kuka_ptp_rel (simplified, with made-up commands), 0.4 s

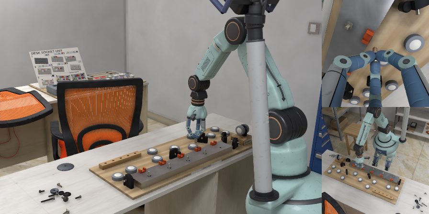R joints 8 21 112 3 37 -11, 427 -65 109, 1 0 -100, 100 0 1, 3, tips 0 -9 146, 8 5 146, -9 5 146. Torso joints 214. Base. Camera -651 1129 748, 71 -64 -30, -67 -75 2

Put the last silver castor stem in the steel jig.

PTP_REL {A1 11.23, A2 -2.06, A3 6.13, A4 3.78, A5 -3.49, A6 -14.29}
GRIP(0.0)
